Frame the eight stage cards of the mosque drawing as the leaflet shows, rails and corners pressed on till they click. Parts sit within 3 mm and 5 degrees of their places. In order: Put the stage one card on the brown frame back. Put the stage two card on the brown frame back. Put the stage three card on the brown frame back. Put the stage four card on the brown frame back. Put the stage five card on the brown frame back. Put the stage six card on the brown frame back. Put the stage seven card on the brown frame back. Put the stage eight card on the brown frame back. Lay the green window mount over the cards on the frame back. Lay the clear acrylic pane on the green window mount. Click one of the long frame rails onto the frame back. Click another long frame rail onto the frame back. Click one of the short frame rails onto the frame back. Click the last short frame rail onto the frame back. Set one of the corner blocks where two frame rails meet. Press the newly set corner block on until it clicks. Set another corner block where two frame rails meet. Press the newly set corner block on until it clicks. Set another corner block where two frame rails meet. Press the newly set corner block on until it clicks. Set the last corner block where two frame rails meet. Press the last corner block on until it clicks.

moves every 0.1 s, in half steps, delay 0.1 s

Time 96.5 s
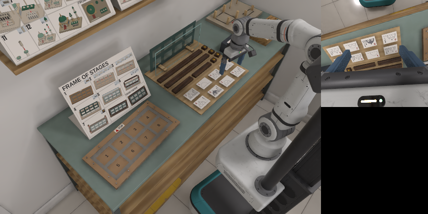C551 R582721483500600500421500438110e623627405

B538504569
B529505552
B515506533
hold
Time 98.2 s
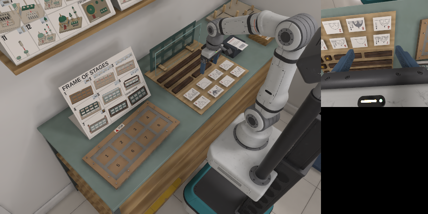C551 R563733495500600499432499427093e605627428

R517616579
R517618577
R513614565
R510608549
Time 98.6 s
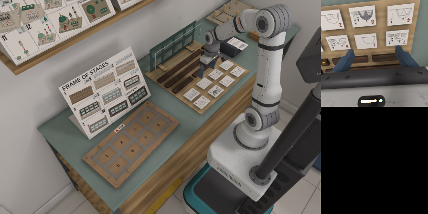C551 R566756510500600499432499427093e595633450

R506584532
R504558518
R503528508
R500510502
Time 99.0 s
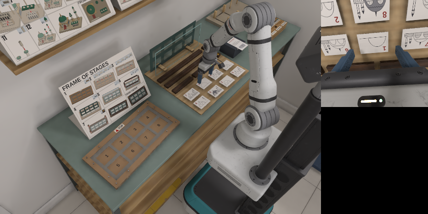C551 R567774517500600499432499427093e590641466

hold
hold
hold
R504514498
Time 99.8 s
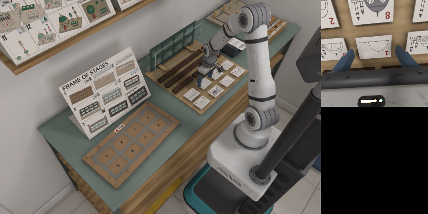C551 R567780517500600500432500427093e588643470

R502516500502500500483
R500508500
hold
R500500500
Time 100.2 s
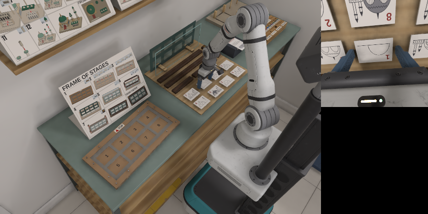C551 R568783517500600500432500427088e587645472

hold
hold
R500496500
R498480498500500500494
R491460491
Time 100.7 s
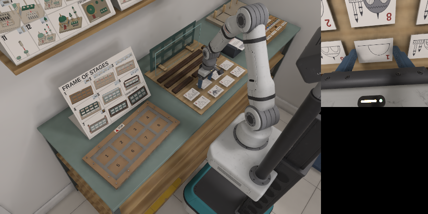C551 R568783517500600500432500427081e587645472

R466448468
R439450444
R415464423498498500500
R404476412
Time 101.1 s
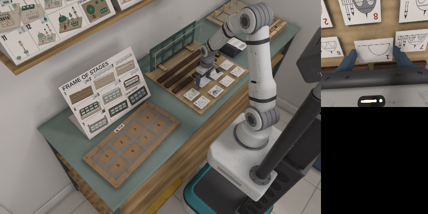C551 R562774511500600501432501427081e587640463

R399488405
R397494403500498502500
R397496405
R397498405498498502500
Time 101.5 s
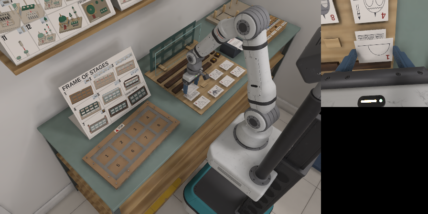C551 R542771493501600501433501426081e580637452

R397498405
R395500405498498500500
R397500405
R397500403498496502500
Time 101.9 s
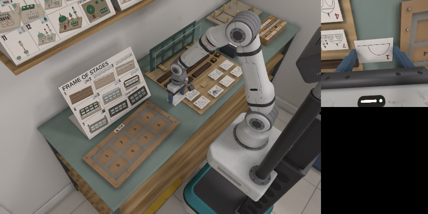C551 R522770474501600501433501425081e571638443

R397498405
R397498405
R397500405498498500500
R397500403
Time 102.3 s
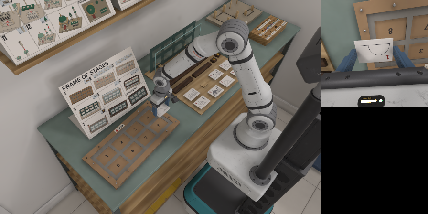C551 R502770455500600500435500424081e561641435

R397500405
R397500405500498502500
R397500405
R397500405
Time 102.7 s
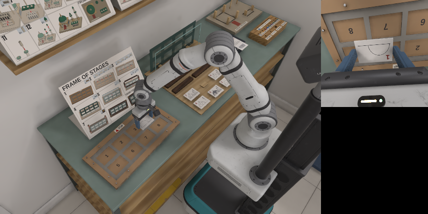C551 R482770435501600500436501423081e549648427

R397500405498498500500
R397502407
R399506407498498502500
R401514408500498502500
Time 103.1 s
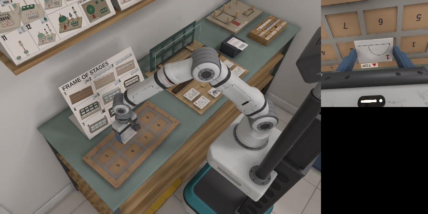C551 R462770416501600500437501423081e538658417

R412528417
R426542432
R453548459498498502500
R480544482
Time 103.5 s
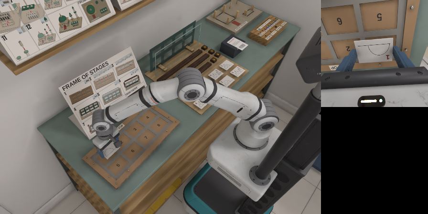C551 R444775399501600501437501422081e526674408

R496526498
R500510502
hold
hold
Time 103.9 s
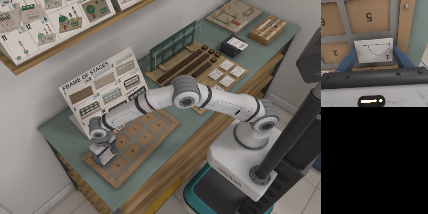C551 R441781397500600500438500422081e523679407

R501508506
R499516512
R499520512
R499516506
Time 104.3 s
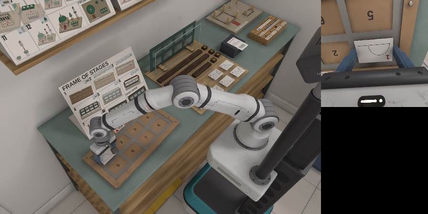C551 R441783398500600500438500422081e523680408

R500510500
R500504500
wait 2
R500502500500500500510
R500502500500500500505
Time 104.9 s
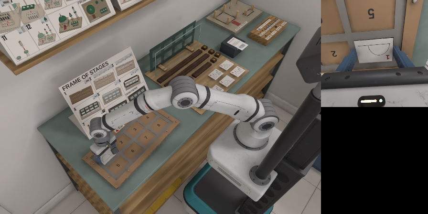C551 R441785399500600500438500422081e522681408

hold
hold
R500490500500500500507
R500470500
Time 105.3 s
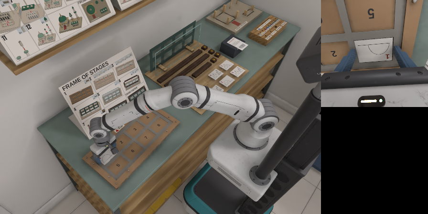C551 R441785399500600500438500422086e522681408

R511448509
R531436523
R559442544
R586456563
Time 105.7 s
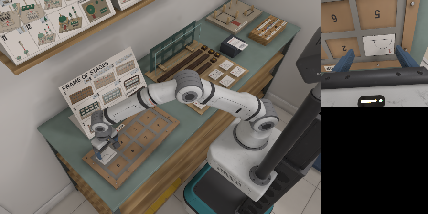C551 R445775402500600500438500422093e526674409

R603474577500502500500
R610484582
R610492584500502498500
R610496584
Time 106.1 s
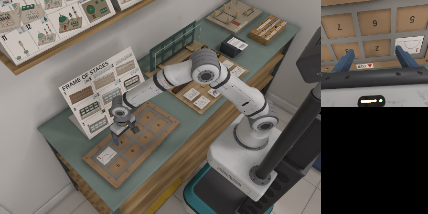C551 R465770417499600500437499422093e539657417

R610500584500502498500
R612500584
R612500584
R612500584502502500500
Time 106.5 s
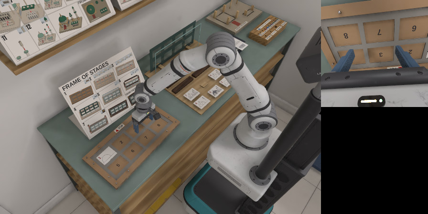C551 R487770434500600499436499423093e551646425

R610500582
R610500582502502498500
R610500584
R612502586500502498500
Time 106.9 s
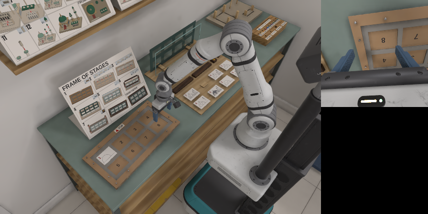C551 R509770451500600500435499424093e564639432

R612500586
R610500584502502498500
R610500584502502498500
R610502586502502498500
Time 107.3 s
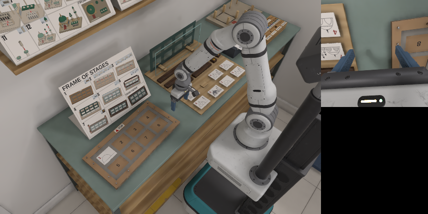C551 R531770468500600499435499424093e576635439

R612500586502502500500
R612500586502502500500
R612500586502502498500
R611500588502502498500
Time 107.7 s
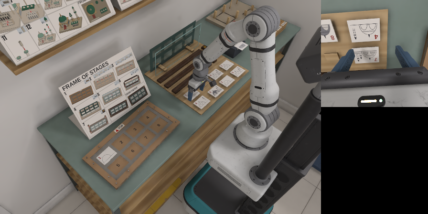C551 R554770485499600499433499425093e586633446

R610502586502502498500
R612502586502502498500
R612504588
R612506588502502498500
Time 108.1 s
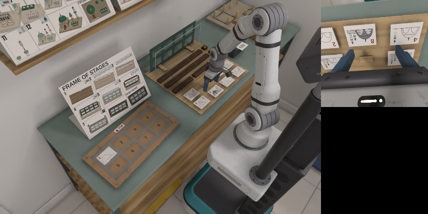C551 R575770502499600500432499426093e595634453

R610510584
R601514577
R584516563
R560516548
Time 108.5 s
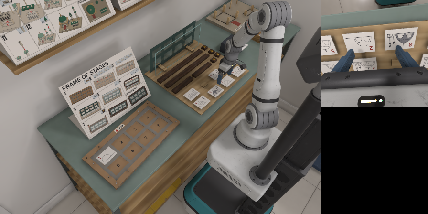C551 R596772517499600500432499427093e603637463

R536512530
hold
hold
hold
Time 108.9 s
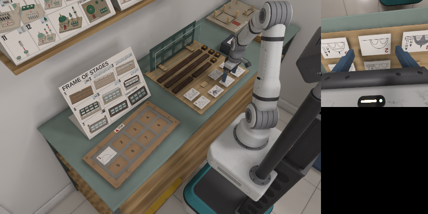C551 R602774523500600500432500427093e607640469

hold
R500514500
R498528498
R498536498
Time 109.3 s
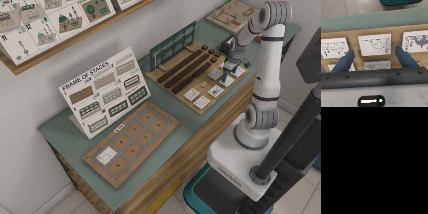C551 R602776522500600500432500427093e606640469

R498534498
R500526498
R500518500500500500483
R500508500
